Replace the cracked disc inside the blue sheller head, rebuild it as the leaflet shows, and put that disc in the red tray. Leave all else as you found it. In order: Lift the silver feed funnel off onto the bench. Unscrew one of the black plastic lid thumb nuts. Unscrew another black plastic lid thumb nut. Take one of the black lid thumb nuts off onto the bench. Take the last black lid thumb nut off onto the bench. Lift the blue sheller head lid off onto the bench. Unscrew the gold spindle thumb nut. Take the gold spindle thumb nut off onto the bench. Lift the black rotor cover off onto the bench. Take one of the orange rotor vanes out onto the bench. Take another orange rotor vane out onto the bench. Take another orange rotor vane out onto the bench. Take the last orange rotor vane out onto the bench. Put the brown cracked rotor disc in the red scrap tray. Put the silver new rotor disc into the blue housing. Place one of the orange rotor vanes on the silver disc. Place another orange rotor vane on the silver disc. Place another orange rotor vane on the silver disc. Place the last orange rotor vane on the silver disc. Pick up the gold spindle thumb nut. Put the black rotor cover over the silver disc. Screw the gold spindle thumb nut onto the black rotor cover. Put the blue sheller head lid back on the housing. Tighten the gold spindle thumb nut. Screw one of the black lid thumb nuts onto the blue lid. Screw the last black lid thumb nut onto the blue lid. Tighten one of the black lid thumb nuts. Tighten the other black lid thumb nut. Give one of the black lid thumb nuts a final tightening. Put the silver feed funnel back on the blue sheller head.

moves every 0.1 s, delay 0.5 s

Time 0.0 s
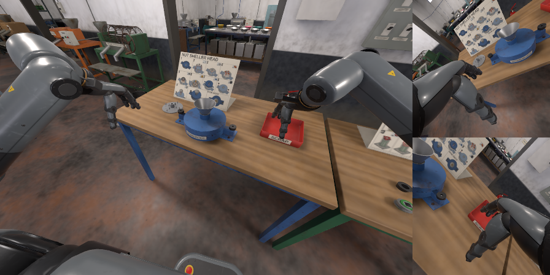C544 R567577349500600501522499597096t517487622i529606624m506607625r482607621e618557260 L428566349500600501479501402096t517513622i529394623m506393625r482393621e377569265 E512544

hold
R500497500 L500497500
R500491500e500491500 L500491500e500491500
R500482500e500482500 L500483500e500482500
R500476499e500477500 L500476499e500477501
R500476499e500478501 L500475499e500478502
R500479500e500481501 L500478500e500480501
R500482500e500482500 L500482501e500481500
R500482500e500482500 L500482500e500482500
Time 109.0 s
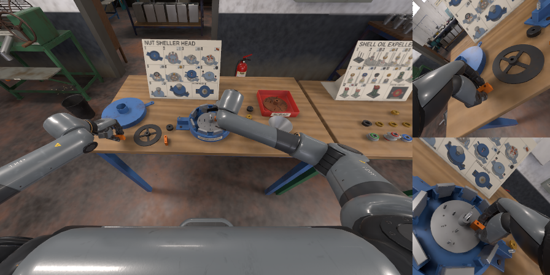C554 R516624370499600502499498600006t517535623i524558624m506556624r486542556e590586290 L397626343500600502496502400006t516466623i524443625m506443624r487460561e372563232 E500554

R500501500t503520493i499489496m500490495 L502500500t502483494i499511496m500508496r500499499
R500505500t501507498i500496499m500497499 L510498503t503475490i499515494m500512494
R500508499t500499500i500501500m500501500 L520496506t504474489r500499500
R500506499t500499500i500501500m500501500 L533493510t504473489i499516494m500513494
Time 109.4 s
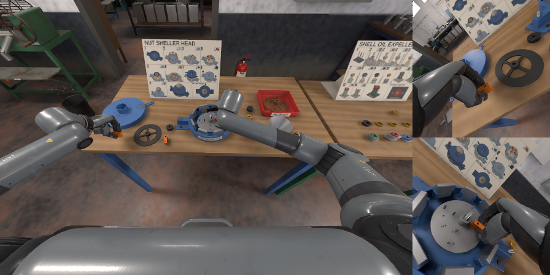C554 R515624370499600502499498600006t517535623i524557624m506556624r486542556e590586290 L397621343500600502496502400007t517466623i524443625m506443624r487459558e371561232 E500554

R500501500t500499500i500502500m500501500 L543492513
R500493500t500498500i500502500m500502500 L547491514
R500483500t500495500i501506500m500507500r500499502e503492504 L549492514
R501473500500497500500t500489500i501511500m500513499r500499505e506487505 L549492514
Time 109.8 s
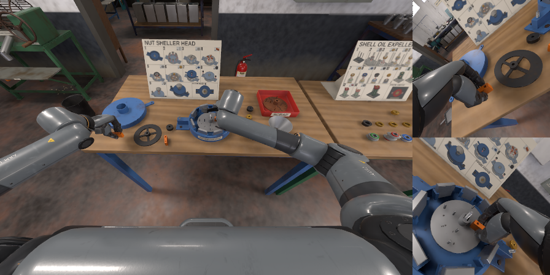C554 R516624370499600503499497600007t517534623i524558625m506557625r486542556e590586290 L399621343500600502496501400007t516467623i524444625m506443624r487458557e371561233 E500554

R503468499500493500500t501485500i501515500m500516499r500499505e510485503 L549492514
R509472496500488500500t501486500i501514500m500515500r500499506 L549493514
R516481492500484500500t500492500r500499505 L549494514
R520489489500482500500r500499504 L549494514
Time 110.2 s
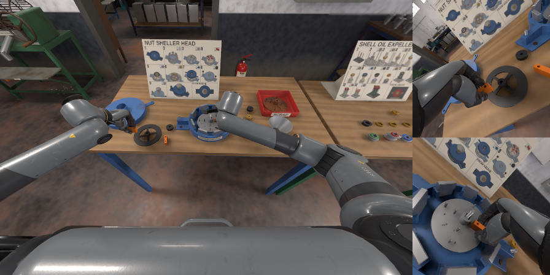C554 R515625370499600503499497600012t516532623i525560625m506559625r486542556e590586290 L416618349500600501496501400006t516466623i524444625m506444624r486457557e373567243 E500554

R522494488500482500500t500499500m500501500r500500503 L549494514
R523499488499482500500 L549495515
R523502488499482500500 L549496515
R523503488499482500500 L549497514
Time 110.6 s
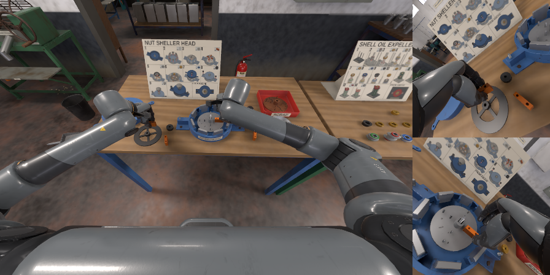C554 R517613369499600503489497599041t517518623i526575625m506575624r487541562e594580290 L437615355500600501497501400006t516466623i524444625m506444624r486457557e380577259 E500554

R523504488500483500500 L548497514e535502532
R522506488500483500500 L548499514e536499530
R522507488499482499500 L547502514
R522508489499482499500 L539508511
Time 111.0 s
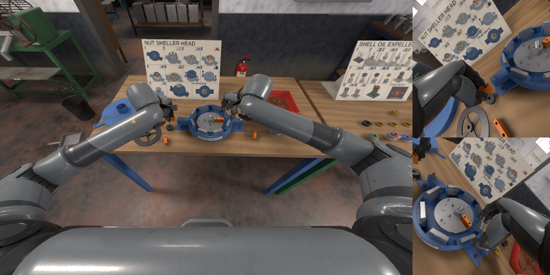C554 R526610364499600502462497593049t517514623i526579625m506580625r487540566e606575282 L458613361500600501497501400006t516466623i524444625m506444624r486457557e392585276 E500554

R522509489500483500500 L528513508
R520511488500483500500 L513517504
R520511489499482500500 L503517501
R519512489499482500500 L499512499
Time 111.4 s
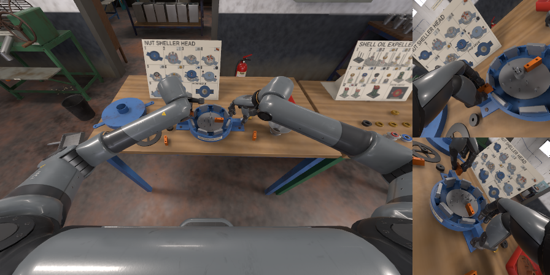C554 R536612359499600502439498579049t517514623i526579625m506580625r487541567e614569274 L480612368500600501497501400006t516466623i524444625m506444624r486457557e408586290 E500554

R519513490500482499500
R517514491500484499500
R513512493499487500500
R507507496499492500500
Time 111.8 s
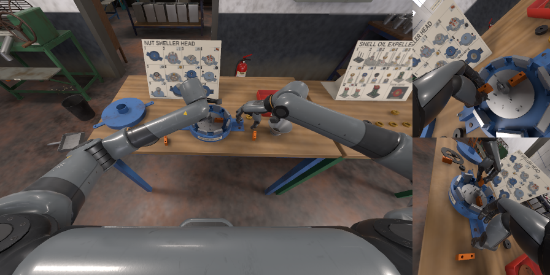C554 R545616353499600502420498560049t517514623i526579625m506580625r487541567e619563267 L493617371500600501497501400006t516466623i524444625m506444624r486457557e418588295 E500554

R502502499500497500500
hold
hold
hold
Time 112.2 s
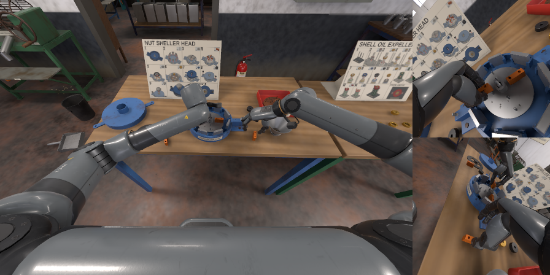C554 R554622349500600502407499538049t517514623i526579625m506580625r487541567e620562265 L493620371500600501497501400006t516466623i524444625m506444624r486457557e418589294 E500554

R504508502500498499500t500506500i499494500m500494500 L499504499502501501500
R508515504500496499500t500512500i499489500m500489500 L498509498503502501500
R506519503500497500500t500512500i499488500m500488500e497506504 L498511499502502500500
R502518501t500511500i499488500m500488500 L500509500
